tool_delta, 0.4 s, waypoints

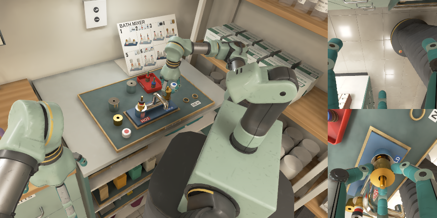R 116 696 848, 0 100 0, 56 0 -83, 36, tips 0 -25 147, 22 13 146, -23 14 146. L -175 547 251, 0 100 0, 42 0 91, 142, tips 0 82 147, 71 -41 147, -71 -41 147. Base. Camera 818, 10 69 71, 99 -14 0

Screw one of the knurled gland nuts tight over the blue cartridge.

R500500500500500638485t500518492i479489489m519485490 L500500500500500500500 B500500500
